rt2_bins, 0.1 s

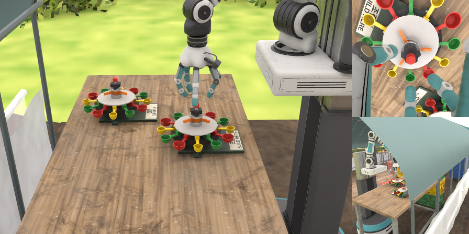R 392 166 187, 0 0 -100, 92 -39 0, 59, tips 0 -41 149, 110 -36 132, 21 29 148, -21 29 149, -111 -36 130. Base. Camera 461 1385 722, 0 -89 -46, -100 1 -1

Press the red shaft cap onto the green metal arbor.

0 126 127 140 128 128 129 128 128 126 128 128 128 128 129 130 128 127 129 128 128 128 128 128 128 128
